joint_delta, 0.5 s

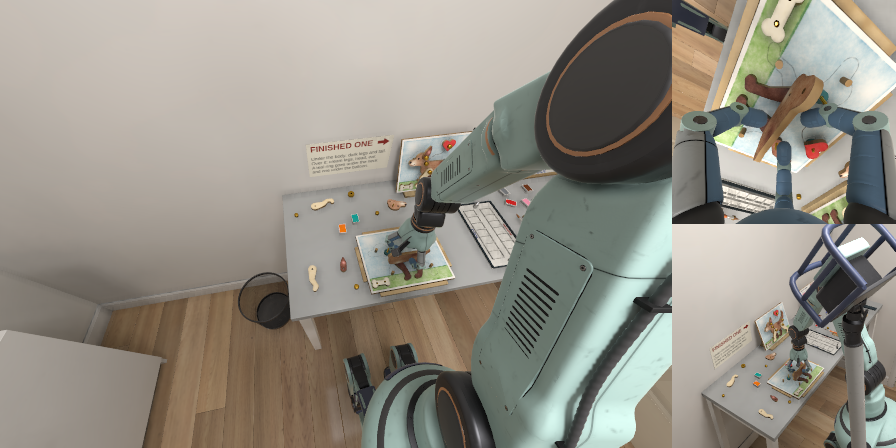R joints 13 12 132 4 27 -17, 321 -78 62, 0 0 -100, 100 1 0, 41, tips 0 -29 133, 25 14 133, -24 14 132. Torso joints 228. Base. Camera 46 195 665, 57 -12 -81, -21 -98 0

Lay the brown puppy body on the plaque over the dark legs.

R499513499502490498492t500502499i495497499m504497499 B500500500
